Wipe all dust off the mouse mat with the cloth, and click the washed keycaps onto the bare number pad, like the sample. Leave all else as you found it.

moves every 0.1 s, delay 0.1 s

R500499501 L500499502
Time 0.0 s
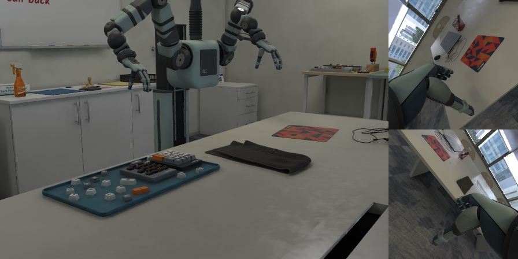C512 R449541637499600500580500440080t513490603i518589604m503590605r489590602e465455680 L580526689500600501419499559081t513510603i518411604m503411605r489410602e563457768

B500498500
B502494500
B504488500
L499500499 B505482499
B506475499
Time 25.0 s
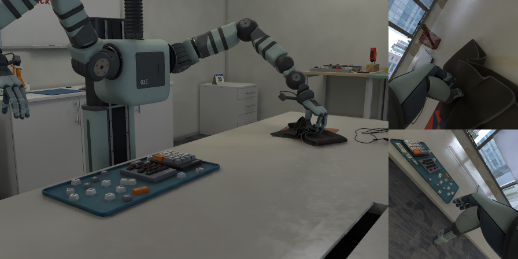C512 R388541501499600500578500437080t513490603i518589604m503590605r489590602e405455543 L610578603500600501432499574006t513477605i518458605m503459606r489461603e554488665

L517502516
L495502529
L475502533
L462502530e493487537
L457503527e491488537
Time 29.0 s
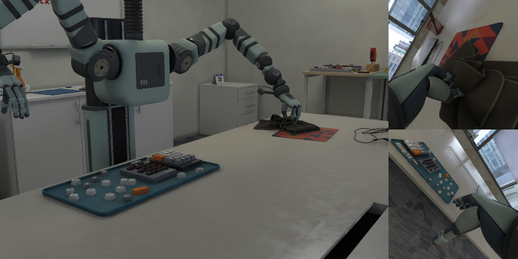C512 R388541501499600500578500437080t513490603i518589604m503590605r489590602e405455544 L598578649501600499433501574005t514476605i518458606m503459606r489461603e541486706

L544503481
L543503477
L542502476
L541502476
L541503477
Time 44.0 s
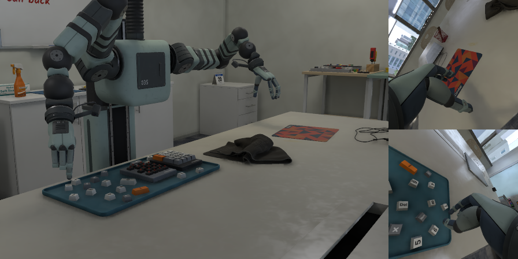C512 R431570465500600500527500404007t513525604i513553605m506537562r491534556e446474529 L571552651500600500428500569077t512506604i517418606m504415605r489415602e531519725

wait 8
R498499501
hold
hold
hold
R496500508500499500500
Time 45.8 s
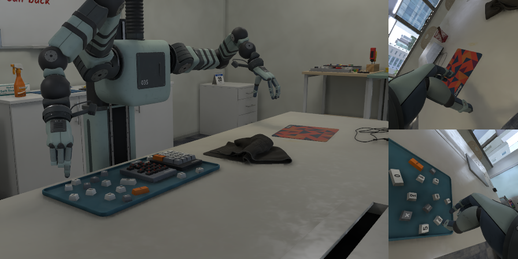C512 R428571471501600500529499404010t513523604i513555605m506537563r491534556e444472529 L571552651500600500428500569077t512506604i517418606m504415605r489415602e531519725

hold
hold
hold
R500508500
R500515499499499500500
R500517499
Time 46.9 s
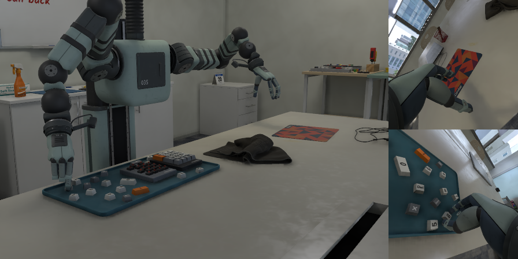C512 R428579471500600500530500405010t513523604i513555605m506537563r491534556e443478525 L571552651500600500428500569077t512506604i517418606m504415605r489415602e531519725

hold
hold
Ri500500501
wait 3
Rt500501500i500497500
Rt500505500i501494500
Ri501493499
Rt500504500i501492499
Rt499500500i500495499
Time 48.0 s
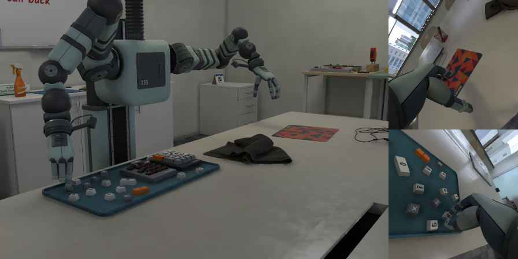C512 R428579471500600499530500405005t513526605i513552606m506537563r491534556e443478525 L571552651500600500428500569077t512506604i517418606m504415605r489415602e531519725

R499501501t500505499i501493498m500500498r500500498
Rt500506498i501493497m500500497
Rt501508498i501492498r500500497
Rt501507498i501493498m500500497
Rm500500497r500500498
Rr500500498
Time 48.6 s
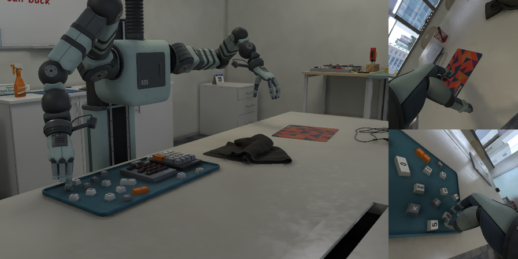C512 R428579471500600500530500405004t512526604i513550606m506537560r491534553e443478525 L571552651500600500428500569077t512506604i517418606m504415605r489415602e531519725

Rm500500497r500500498
R499497500
R500492501
R502480502500496500500r500501499
R507471504500490500500
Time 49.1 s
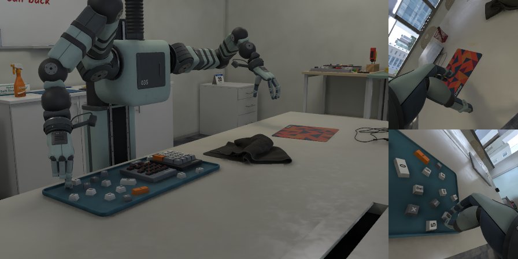C512 R428577471500600500531500405004t513526604i513550606m506537556r491534551e443477526 L571552651500600500428500569077t512506604i517418606m504415605r489415602e531519725

R517474509500476499500
R527483514500462499500
R531492516500454499500e489502494
R532497516500453499500
R532500516500453499500
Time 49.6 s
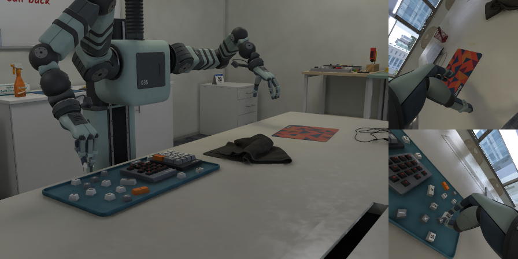C512 R440567478500600500579500438004t513526604i513550606m506537556r491535550e439471528 L571552651500600500428500569077t512506604i517418606m504415605r489415602e531519725

R533501517500453499500e495511490
R533501518500452500500e493510491
R533501517500452499500e493510491
R532503517500453499500e496514490
R532504517500454499500e500517490
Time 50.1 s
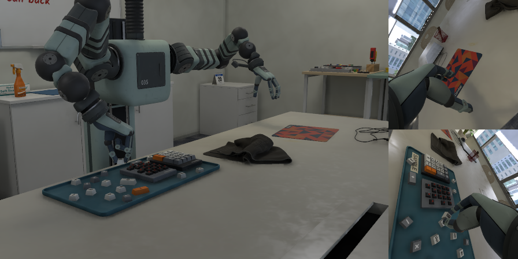C512 R458568487500600500598500521004t513526604i513550606m506537556r491535550e436476523 L571552651500600500428500569077t512506604i517418606m504415605r489415602e531518725

R529504515500459500500e504517492
R524503513499465500500e506516493
R517503510500474499500e504515494
R511501507500483499500e504511496
R505500504500491500500e503506498
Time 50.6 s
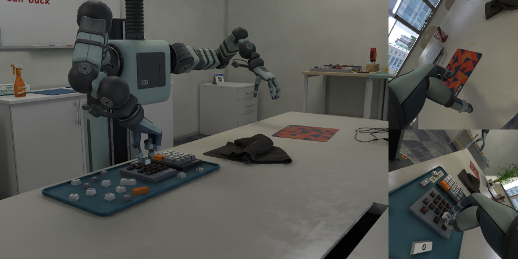C512 R471570493500600500565500576004t513526604i513550606m506537556r491535550e437485519 L571552651500600500428500569077t512506604i517418606m504415605r489415602e531519725

hold
hold
hold
hold
R500504502500502500500
R501508504500504500500
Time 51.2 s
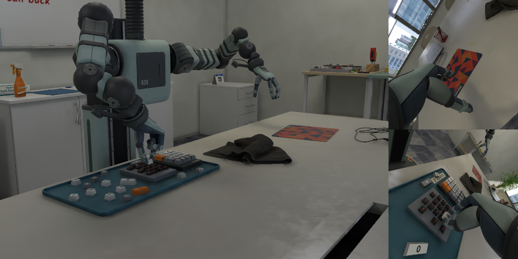C512 R472571494500600500562500579004t513526604i513550606m506537556r491535550e438486519 L571552651500600500428500569077t512506604i517418606m504415605r489415602e531519725

R500509504
R499507502
hold
hold
hold
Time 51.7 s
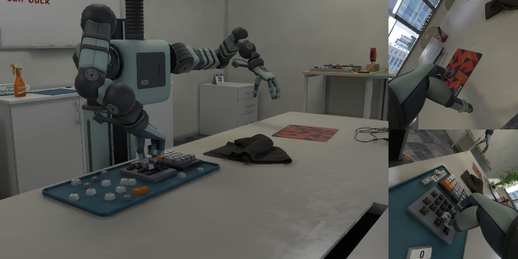C512 R473574495500600500564500577005t513526604i513550606m506537556r491535550e440487519 L571552651500600500428500569077t512506604i517418606m504415605r489415602e531519725

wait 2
Rt501503499i501497499
Rt500499500i500499500
Ri500501500
hold
Rt500499500i500501500
Ri500502500
Rt500496500i499504500
Rt500497500i499505500
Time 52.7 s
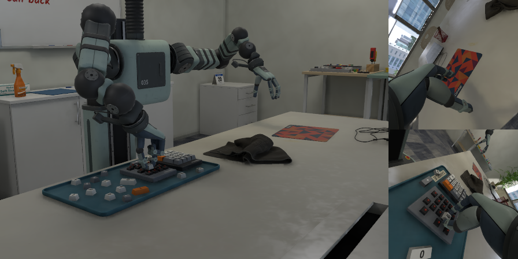C512 R473574495500600500564500577008t513524604i513552606m506537556r491535550e440487519 L571552651500600500428500569077t512506604i517418606m504415605r489415602e531519725

Rt500498500i499505500
Rt500501500i499505500
R500498501i499505500
R500496501
R496491498m500500501r500500501
R489484494500498500500i500499500m500500502r500499503
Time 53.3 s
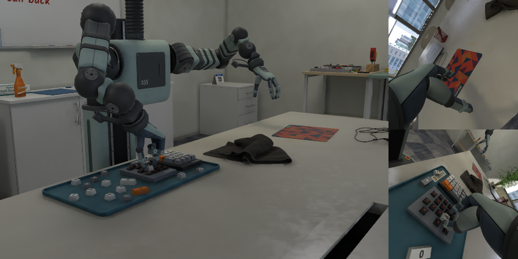C512 R473573495500600500564500577012t513523605i512557605m506537556r491535550e440486519 L571552651500600500428500569077t512506604i517418606m504415605r489415602e531519725

R477485486500494500500m500501503r500499504e475503492
R463493476500490500500m499501503r500499504e463517485
R457501471500488499500m499501503e458530482
R459506473500489499500
R467506479500491500500
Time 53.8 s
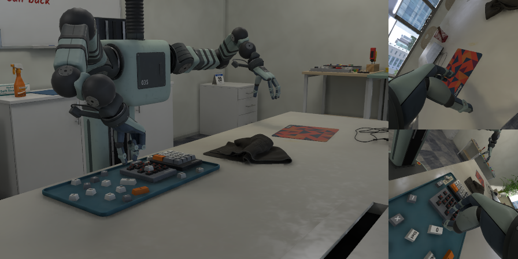C512 R459569485500600500554500584012t513523605i512557605m505538559r492534555e425491514 L571552651500600500428500569077t512506604i517418606m504415605r489415602e531519725

R477504486500494500500i500499500m500500501
R486502493500497500500
R494500498
Rm500499501
hold
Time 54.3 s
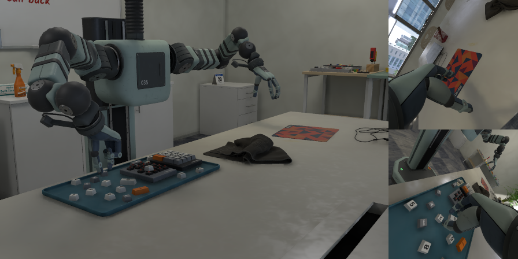C512 R448571478501600500546499589011t513523605i512556605m505538561r492534555e416501511 L570552651500600500428500569077t512506604i517418606m504415605r489415602e531519725

hold
Rm500500501
Rm500500501
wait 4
R500500501
hold
hold
hold
R500508503499499500500
R500516504
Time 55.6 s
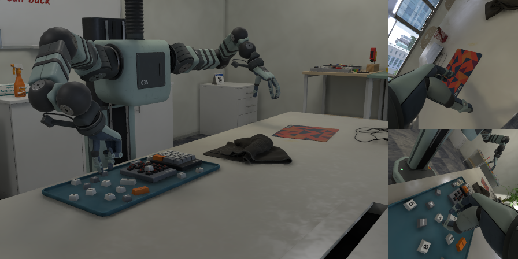C512 R448572478501600500546500589011t513523605i512556605m505537562r492534555e416501511 L571552651500600500428500569077t512506604i517418606m504415605r489415602e531519725

R500518503
R500514501
R500510501500500500500
R499506501
R499502501
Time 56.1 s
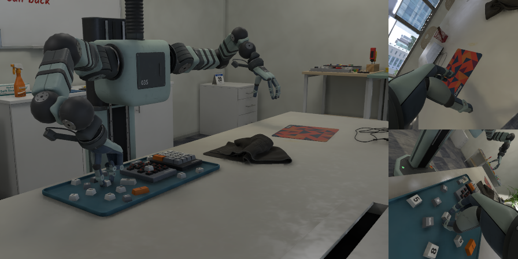C512 R449580479500600500545500589011t513523605i512556605m505537562r492534555e418505511 L571552651500600500428500569077t512506604i517418606m504415605r489415602e531519725

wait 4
Rt500503500i500496500
Rt500505500i500495500
Ri501494500
Rt500506500i501494500
Rt500507500i501494500
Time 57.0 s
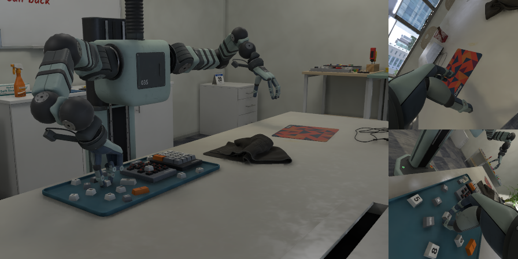C512 R448580479500600500545500589008t513524605i513552606m505537562r492534555e418505511 L571552651500600500428500569077t512506604i517418606m504415605r489415602e531519725

Rt500504499i500498499
Rt501508498i501494498m500500499r500500499
Rt501508497m500500497r500500498
Rt501510497i501493498
Rm500500497r500500498
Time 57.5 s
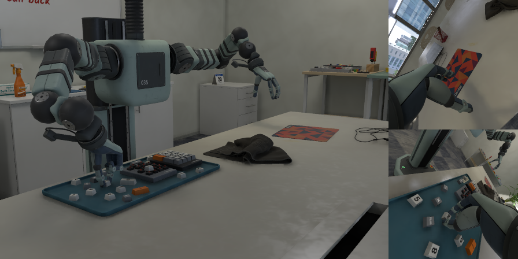C512 R448580479500600499545500589005t513525605i514549606m505537561r492534554e418505511 L571552651500600500428500569077t512506604i517418606m504415605r489415602e531519725

Rm500500497r500500498
Rr500500498
hold
R500499502
R500496502m500500498r500501499
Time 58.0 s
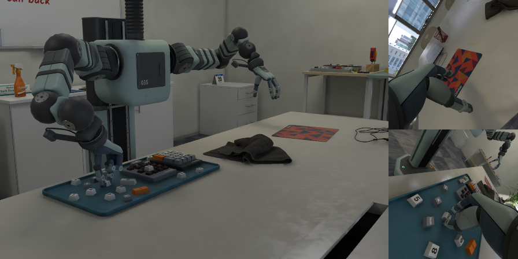C512 R448580479500600500545500589005t513525605i513549606m505537557r492534551e418505511 L571552651500600500428500569077t512506604i517418606m504415605r489415602e531519725

R500487503
R502475505500501500500
R508474515500503500500
R515483530501506500500e526459513
R519490539501508500500e537453519
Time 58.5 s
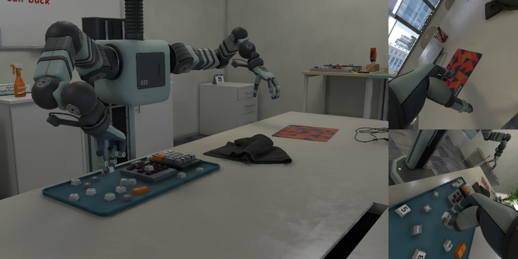C512 R451571483500600500548500588005t513526605i513549606m505537556r492535550e420498512 L570551651500600500428500569077t512506604i517418606m504415605r489415602e531519725

R520495540500510500500e536457523
R518501538500510501500e531468522
R513505532500507501500e523480517
R509504522500505500500e516489511
R505502511
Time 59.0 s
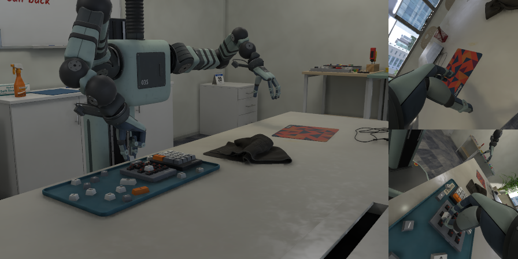C512 R460571502500600500560501580005t513526605i513549606m505537555r492535550e437478523 L571552651500600500428500569077t512506604i517418606m504415605r489415602e531518725

R501501504
hold
hold
hold
R500503501500502500500
R500507502500503500500
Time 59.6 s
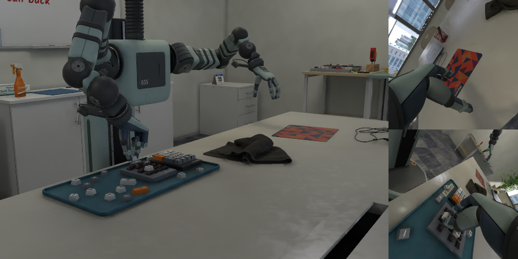C512 R461571503500600500562500579005t513526605i513549606m505537555r492535550e439477524 L571552651500600500428500569077t512506604i517418606m504415605r489415602e531518725

R499508502
R499506501500501500500
R499503500
hold
hold
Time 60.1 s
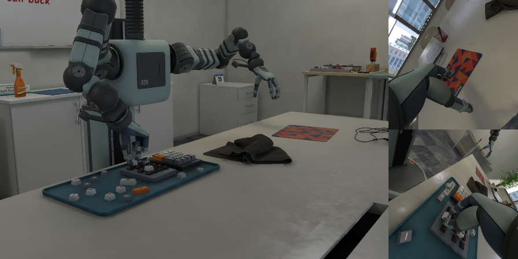C512 R461574504500600500564500577005t513526605i513549606m505537555r492535550e440478523 L571552651500600500428500569077t512506604i517418606m504415605r489415602e531518725

hold
hold
hold
R500500500
hold
hold
R499499500
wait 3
Rt500504499i500496499
Rt500499500i500499500
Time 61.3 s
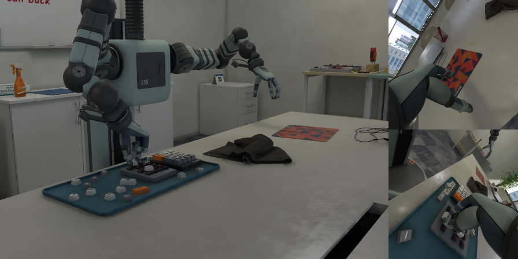C512 R462574503500600500564500577005t513526605i513549606m505537555r492535550e439478523 L571552651500600500428500569077t512506604i517418606m504415605r489415602e531518725

Ri500501500
Rt500499500
Ri500501500
Rt500499500i500502500
Rt500496500i499505500
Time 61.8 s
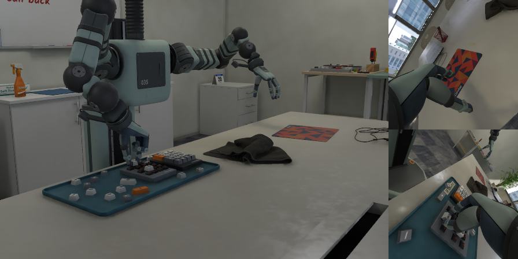C512 R462574503500600500564500577007t513524605i513551606m505537555r492535550e439478523 L571552651500600500428500569077t512506604i517418606m504415605r489415602e531518725

hold
Rt500498500m500500502r500500502
Rt500501500m500499503r500499503
R499498500m500499504r500499504
R499495500t500502500m500499503
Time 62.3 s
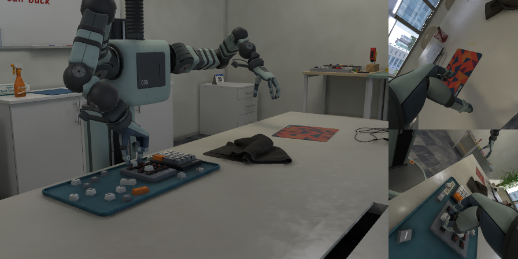C512 R462574503500600500564500577013t512521605i512556606m505537557r492534552e439478523 L571552651500600500428500569077t512506604i517418606m504415605r489415602e531518725

R495493496i500500499m500499503r500500502
R486493489m500500502
R476494481
R467495473500501499500m500501501
R464497470m500501501
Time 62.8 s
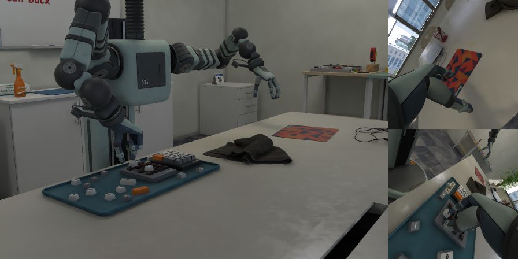C512 R456571499500600500564500577010t513523605i512556605m505536561r492534555e434479522 L571552651500600500428500569077t512506604i517418606m504415605r489415602e531518725

R467500473m500501501
R474502479
R482502486
R490501492
hold
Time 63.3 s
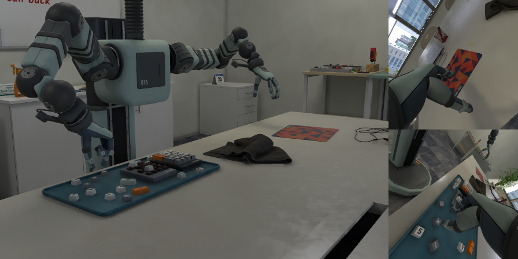C512 R441571486500600500565500576011t513523605i512556605m505537562r492534555e419487516 L570552651500600500428500569077t512506604i517418606m504415605r489415602e531518725

R499500500
hold
hold
hold
R499507501500501500500
R499514501
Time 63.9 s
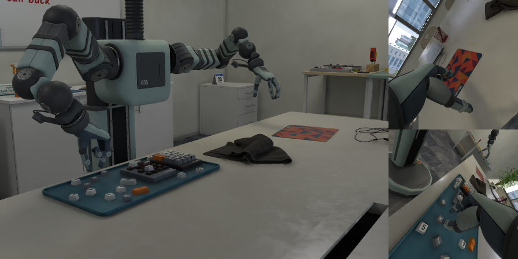C512 R440572485500600500565500576011t513523605i512556605m505537562r492534555e417488515 L571552651500600500428500569077t512506604i517418606m504415605r489415602e531518725

R499516501
R500514500
R500510501
R499506501
hold
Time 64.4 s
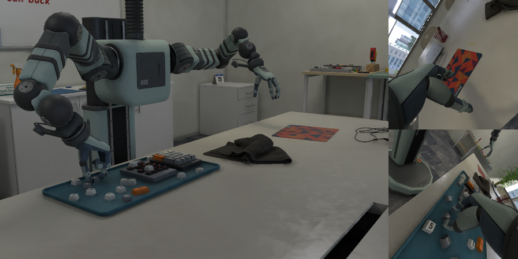C512 R440579485500600500565500576011t513523605i512556605m505537562r492534555e419492514 L571552651500600500428500569077t512506604i517418606m504415605r489415602e531518725

hold
hold
hold
Rt500500499
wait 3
Rt501502500i501498500
Rt501505499i501495499m500500498r500500498
Rm500500497
Rr500500497
